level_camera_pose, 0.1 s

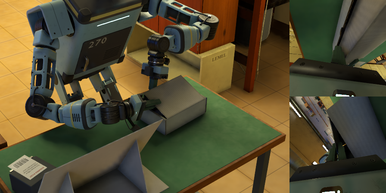R 45 1043 1594, 87 9 49, -24 94 25, 6. L 26 1050 1675, -13 93 -35, 68 -17 -71, 0. Base. Camera 1145, 0 54 84, 100 0 0
R511761649587509549476594525006 L506762669487593465568483429000 B500500500

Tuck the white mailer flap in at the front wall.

R511762649586508550477594524000 L507762668488593464568482429000
